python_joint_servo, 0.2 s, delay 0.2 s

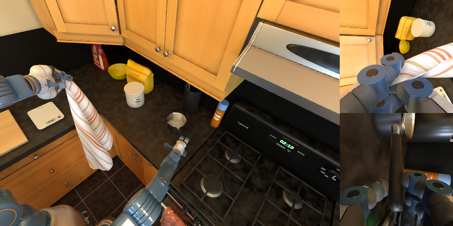R joints -2 76 3 59 -9 -21 -14, 802 -37 1003, 91 25 -34, 34 4 94, 15, tips 0 -20 116, 15 15 117, -16 21 117. L joints 9 -21 22 109 -63 50 69, 417 308 1482, 78 45 -43, -28 -36 -89, 0, tips 0 -3 112, 24 1 114, -24 3 113. Torso joints 270. Camera 296 -293 1870, 53 41 -74, 67 -74 8
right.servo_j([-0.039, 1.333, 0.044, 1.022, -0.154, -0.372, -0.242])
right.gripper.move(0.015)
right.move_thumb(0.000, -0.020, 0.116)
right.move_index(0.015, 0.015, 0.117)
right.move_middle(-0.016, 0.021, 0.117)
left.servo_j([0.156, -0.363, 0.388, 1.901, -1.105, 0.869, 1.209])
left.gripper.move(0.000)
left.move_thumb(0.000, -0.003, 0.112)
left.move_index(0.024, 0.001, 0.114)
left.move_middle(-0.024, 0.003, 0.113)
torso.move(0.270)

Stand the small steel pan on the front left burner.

right.servo_j([-0.215, 1.225, -0.099, 1.363, 0.198, -0.633, -0.331])
right.gripper.move(0.000)
right.move_thumb(0.000, -0.011, 0.112)
right.move_index(0.014, 0.008, 0.114)
right.move_middle(-0.014, 0.014, 0.114)
left.servo_j([0.156, -0.364, 0.388, 1.901, -1.104, 0.870, 1.208])
left.move_thumb(0.000, -0.014, 0.102)
left.move_index(0.016, 0.011, 0.108)
left.move_middle(-0.016, 0.011, 0.108)
